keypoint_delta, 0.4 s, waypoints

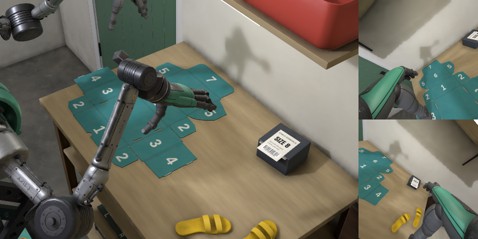R -7 820 874, -1 100 0, 81 1 58, 96, tips 15 -36 106, 21 130 107, 4 130 108, -13 130 105, -31 125 83. L -150 819 1310, 0 100 0, -81 0 -58, 96, tips 15 12 123, 21 -106 124, 4 -106 125, -13 -107 122, -28 -104 102. Base. Camera 1978, 0 68 73, 100 0 0

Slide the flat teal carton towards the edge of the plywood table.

R545608584462485517468508506t500500500i500500500m500500501r500500500l500500500 L500500500 B500500500
